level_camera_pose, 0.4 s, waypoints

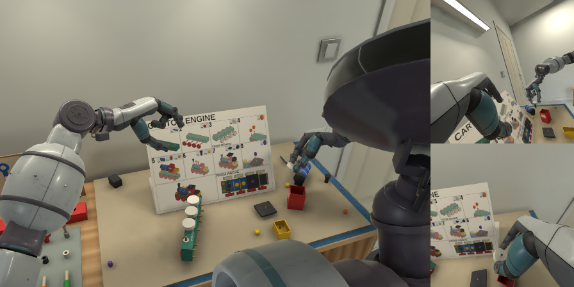R 270 665 873, -56 80 -22, -2 26 97, 19, tips 22 30 154, 23 84 155, 9 56 79. L -112 503 784, 62 76 19, -51 57 -64, 35, tips 21 -20 153, 21 -96 154, 9 -55 92. Base. Camera 822, 1 56 83, 100 -2 0
R568666468444580478498526597019t500500500i500500500m500500500 L472626446562576519449557436035t500500500i500500500m500500500 B500500500

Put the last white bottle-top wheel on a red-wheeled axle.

R541649467416546472493542590004t501507499i500494498m500499500 L478617457589541520471584453035
